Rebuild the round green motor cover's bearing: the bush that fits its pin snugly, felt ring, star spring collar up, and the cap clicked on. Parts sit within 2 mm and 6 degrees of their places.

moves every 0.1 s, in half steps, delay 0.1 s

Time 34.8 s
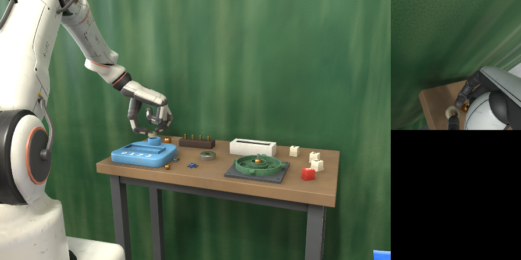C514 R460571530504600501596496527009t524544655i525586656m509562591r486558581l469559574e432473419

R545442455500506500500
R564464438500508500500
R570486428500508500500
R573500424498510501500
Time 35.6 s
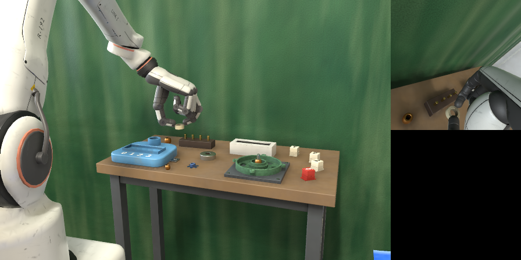C514 R487562504504600501599496516009t524544655i525586656m509564589r486560580l469559572e440458400

R574500426500510500500
R573498424498510501500
R573498424497510499500
R574498426499510498500
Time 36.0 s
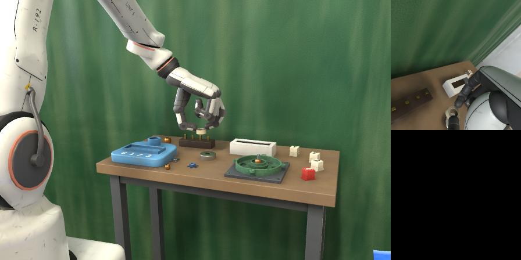C514 R505562486503600501600497508009t524544655i525586656m509564589r486560580l469559572e444452389

R575498424499510498500
R575498424499510498500
R573498424499510498500
R571498425499510498500
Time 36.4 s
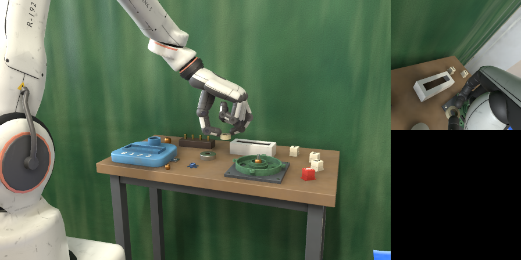C514 R519562472503600501600497502009t524544655i525586656m509564589r486560580l469559572e447450383

R570498428499510498500
R563504436499508498500
R549508449499506498500
R528514470
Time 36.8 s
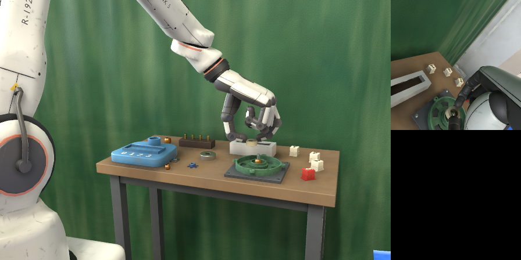C514 R534562458503600501600497495009t524544655i525586656m509564589r486560580l469559572e449449378

R510518489
R499512498
R498502501499502498500
hold
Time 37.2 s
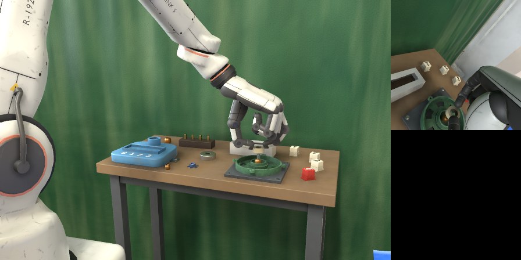C514 R536565456504600500600496494009t524544655i525586656m509564589r486560580l469559572e451449378

hold
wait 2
R497500499
hold
hold
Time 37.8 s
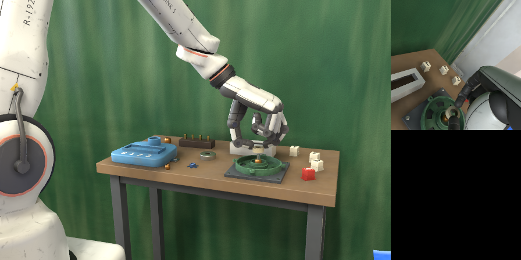C514 R536565456504600500600496494009t524544655i525586656m509564589r486560580l469559572e451450378

hold
R499504498
R500510500
R502518499
R501524497
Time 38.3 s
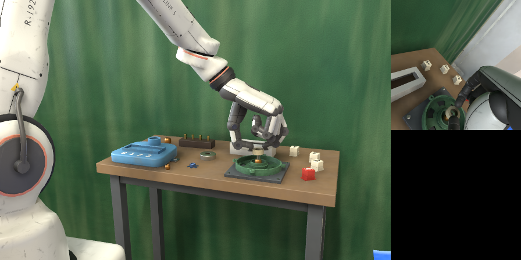C514 R536568456504600500600496494009t524544655i525586656m509564589r486560580l469559572e452450380

R499522498
R499516498
R499512498t501506497r499501499
R499512498
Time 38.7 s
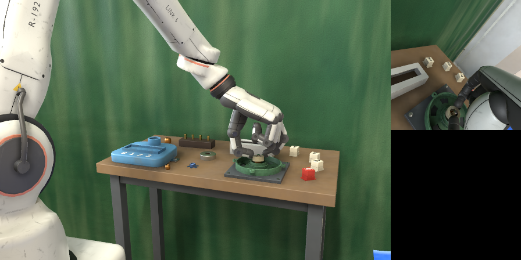C514 R536571456504600500600496494009t524544655i525585656m509564589r486560580l469559572e453451381

R499514498
R499514498
hold
hold
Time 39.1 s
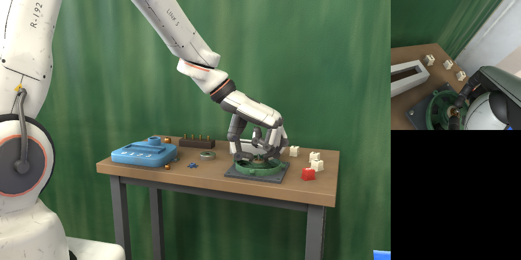C514 R536574456504600500600496494011t524543654i525587657m509564589r485561579l469560572e453451382

R499498498
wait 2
R500500500
Ri501494498
Rt500503499i500497499
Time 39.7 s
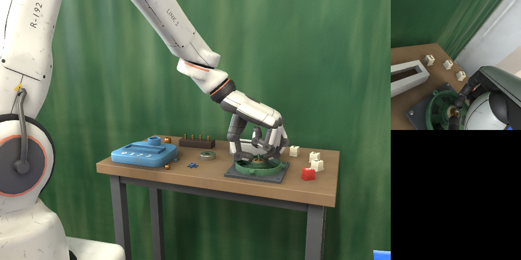C514 R536574455504600500600496494011t524543654i525587657m509564589r485561579l469560572e453451382

Rt500499500i500501500
hold
Rt501498500i500502500
Rt500497500i499503500r501500500l499500500
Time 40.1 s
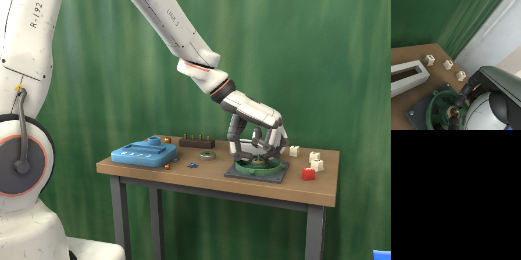C514 R536574456504600500600496494012t524542654i525587657m509564589r485561579l469560572e453451382

Rt500496500i499505500
Rt500496500
Rt500496500
Rt500497501r499500500l501500500
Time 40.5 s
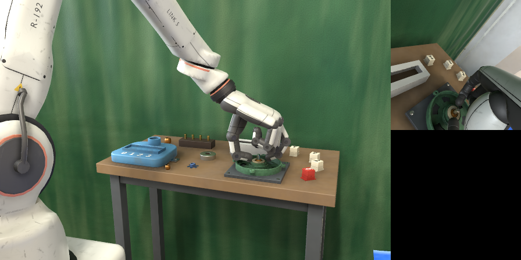C514 R536574456504600500600496494018t524539654i524592657m509564589r486561579l467559572e453451382

R499498498m500500501r499500501l501500501
R499490498t500502500m500499507r500496504l502498505
R497480499t500504500m500497510r500497509l502497507
R489464501501506497500m500498511r500499506l501499504
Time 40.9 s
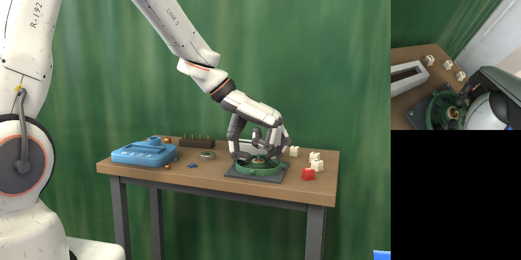C514 R536572456504600500600496494017t524539654i524592657m509562596r486557584l469557577e453451381

R479454503503512497500m500500508r500500504l501497505
R468462506506522495500m500501505r500500503l501498504
R459480510507530492500m500500503l501498504
R450494512509534491500r500500503l501500503
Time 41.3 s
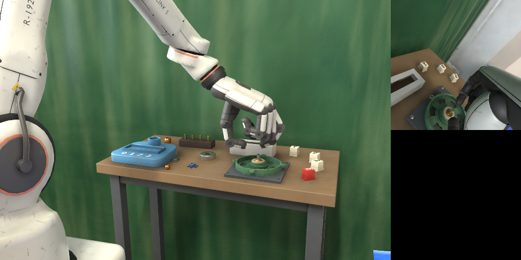C514 R531565457508600503598493481015t524541655i524593657m509562604r486557589l470555582e449450379

R449500513509534491500r500500503
R448500511509536491500r500500503l500501502
R450500512509536491500r500500502
R450500512510534493500
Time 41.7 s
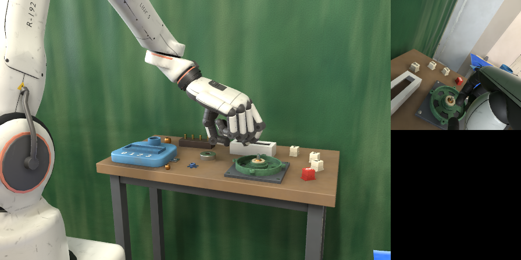C514 R520564460518598508587488453015t524541655i524593657m509561605r486557593l470555585e446451384

R450500512508534494500
R450500512507534492500
R449500513509536491500
R450500512510536493500
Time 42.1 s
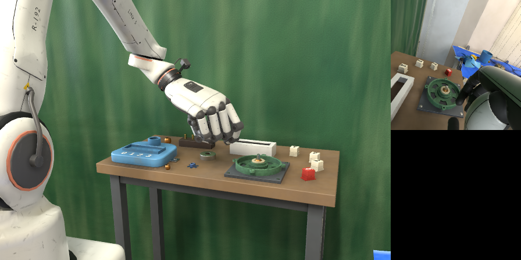C514 R511564462526596509574486434015t524541655i524593657m509561605r486557593l470556585e444453389

R450500512510534493500
R451500514510534493500
R451500514509536491500
R452500511507534492500
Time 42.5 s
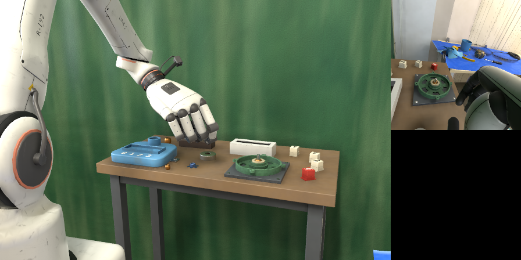C514 R500563465534594508553488416015t524541655i524593657m509561605r486557593l470556585e442456397

R450500512510534493500
R451498514510534493500
R451500514510534493500
R457500511510532493500
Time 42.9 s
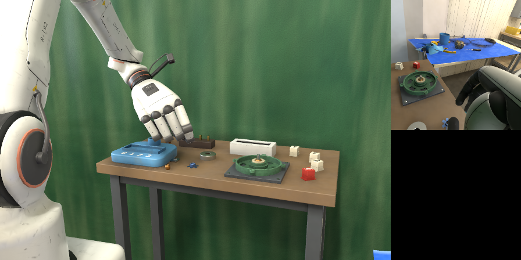C514 R490563468542590505529491405015t524541655i524593657m509561605r486557593l470556585e440460404

R463500510508528494500
R474498505505520496500
R486500502504512498500
R494500501
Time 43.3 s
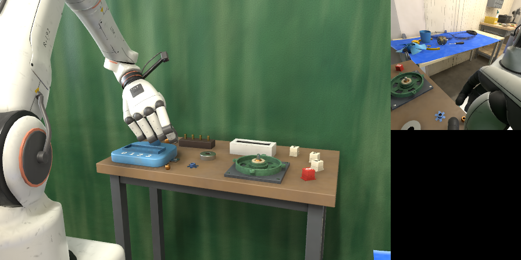C514 R483563470547588501510495401015t524541655i524593657m509561605r486557593l470556585e438464409

hold
hold
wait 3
R503498497
hold
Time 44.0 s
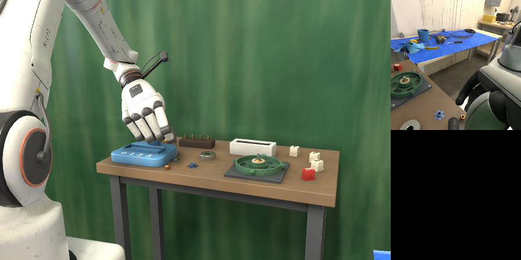C514 R483563470547588501509496401015t524541655i524593657m509561605r486557593l470556585e438464410

hold
hold
R504500498501500502500
R507504497501500506500
R515510493500500513500
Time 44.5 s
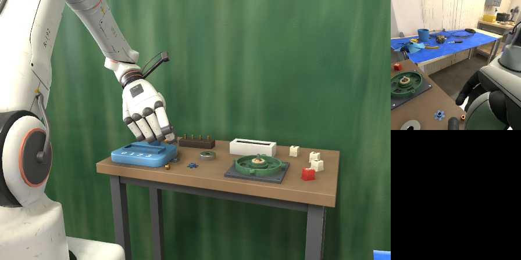C514 R483563470546589501510496401015t524541655i524593657m509561605r486557593l470556585e439464409

R520514491498500519500
R527518492497500526500
R531524490496500530500
R533526489497500532500
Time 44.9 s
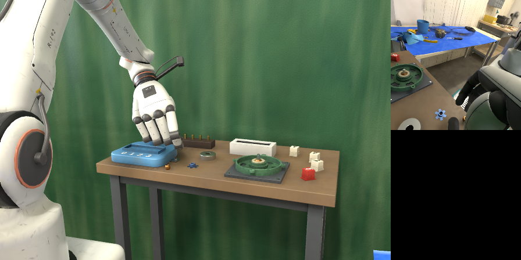C514 R488568469529596498510495401015t524541655i524593657m509561605r486557593l470556585e445465410

R534526489497500532500
R533526489498500529500
R528528489497500528500
R519528493498500521500
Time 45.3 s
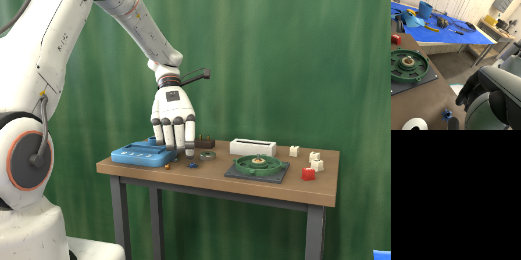C514 R493574467508600496511495401015t524541655i524593657m509561605r486557593l470556585e451468411

R511530495499500512500
R505524497
R501518497
R499508498
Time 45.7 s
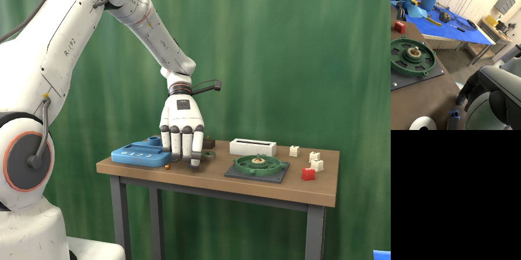C514 R494580466500600495511495401015t524541654i524593657m509561605r486557593l470556585e455471414

hold
hold
R498496496t501504501i501495500
R496490495
R497490497i500495500
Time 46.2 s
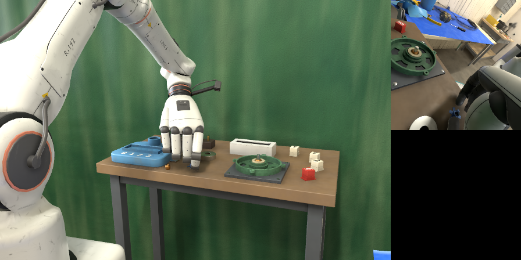C514 R494580466501600495511495401013t524542654i524592656m509561605r486557593l470556585e455471414

Rt500502500i500495500
Ri500495500
Rt500503500i501495500
Rt500503500i501495500
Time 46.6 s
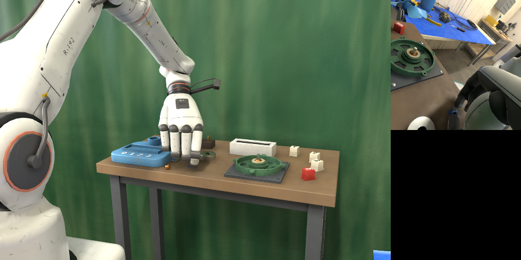C514 R494579466501600495511495401005t525546655i525584657m509561605r486557593l470556585e455471414

Rt500504500i501495500
Rt499504500i500495500
Rt499504500i500495500
Rt500504500i500495500
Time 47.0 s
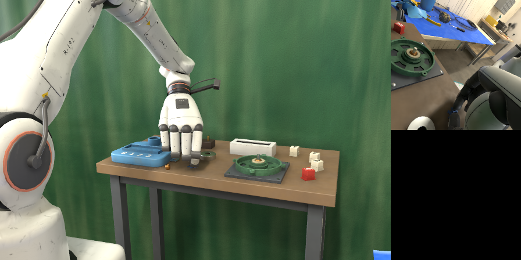C514 R494579466501600495511495401000t525550655i526579657m509561605r486557593l470556585e455471414

Rt501501499i501498499
Rt501504497i501496497m500501497r500500497l500500497
Rt501506496i501494495m500500495r500500496l501500496
Ri501494496r500500496l501501496
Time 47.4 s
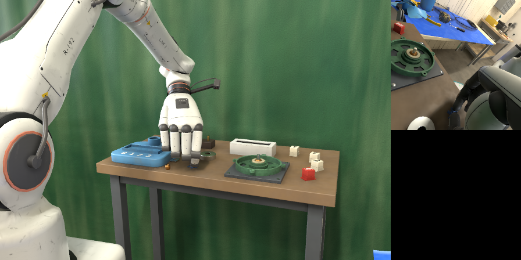C514 R494579466501600495511495401000t524550655i526578657m509562604r486557593l470556584e455471414

Rt501508497i501493497m500500495r500500496l501501496
Rt501507497i501494497m500500496r500500496l501501496
Rt501505498i501496498m500500496r500501496
R499496498t501504498i501496498m500500496r500501496l500501497
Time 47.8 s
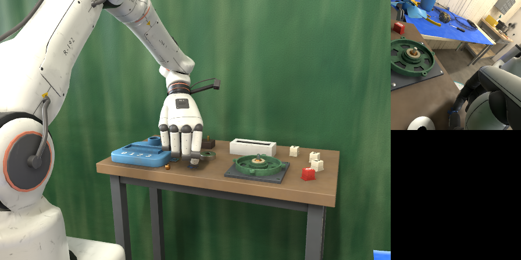C514 R494579466501600495511495401000t524550655i526578657m509562597r486557587l470557579e455471414

R499490498
R501480497m500501498r499502498
R501462497
R503446497501498502500
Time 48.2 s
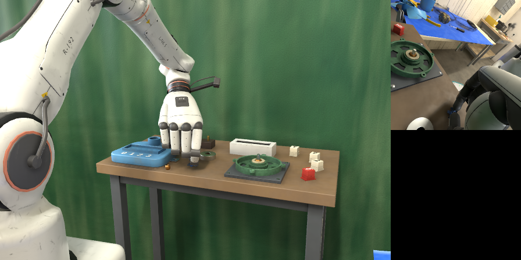C514 R494577466501600495511495401000t524550655i526578657m509562594r486558583l470558576e454470413

R521436493500492500500
R544440486500486500500t501505498
R570460481500480500500i501495498m500501499r500501499l500501499
R586484476500474500500t501506497i501494497m500501498r500501498l500501498
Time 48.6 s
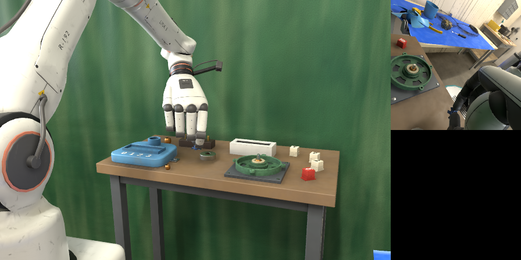C514 R498564465501600496517496402000t524550655i526578657m509563593r486559583l470558576e454466408

R593496472499470498500t501507497m500501497r500501497l500501498
R593500472499470498500t501508497i501493496l500501498
R594500474499470498500m500500498r500501498
R590500476499472498500
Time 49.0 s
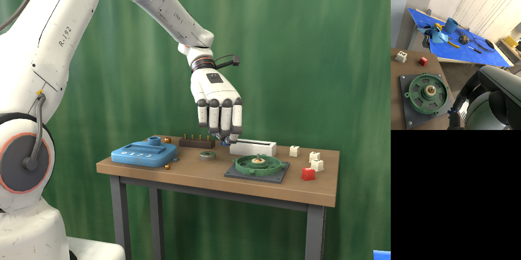C514 R520563460500600496539496408000t524550655i526578657m509564590r486560580l469559573e460464403

R576506478500476496500
R556512483500482496500
R531516490501490497500
R511518495501496497500
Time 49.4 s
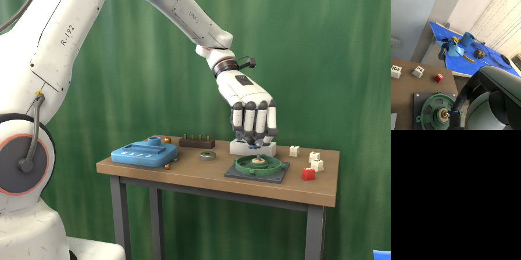C514 R534564456501600496553496415000t524550655i526578657m509564589r486561579l469560573e462463401

R499512498
Rt501506497i501495497
Rt501504498i501496498m500500501r499500501
Rm500500502r499500502l501499501
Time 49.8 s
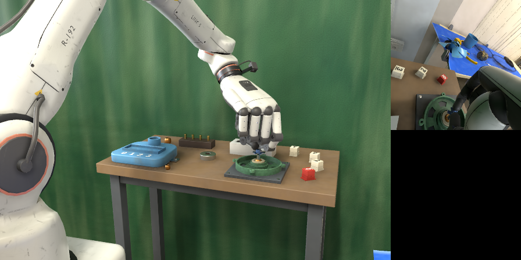C514 R536567456502600496554496416000t524550655i526578657m509564589r486561579l469560573e463464401

Rm500499503r500499502l501499502
Rm500499503r500499502l501499502
hold
R497498499
